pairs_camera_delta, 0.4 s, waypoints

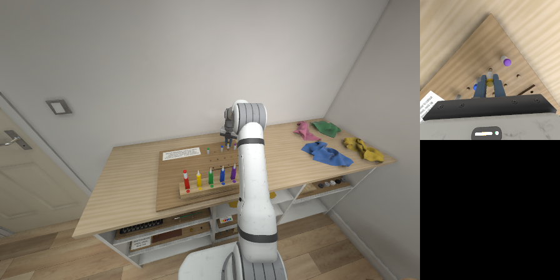R 124 28 945, 1 78 62, 92 25 -31, 15. Base. Camera 679, 0 -79 -62

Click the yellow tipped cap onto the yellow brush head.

position x=-88 y=-20 z=-117 rotation rx=+0.0 ry=-9.7 rz=-7.2 grip=-15 | base forward=+0 left=+0 turn_left=+0.0
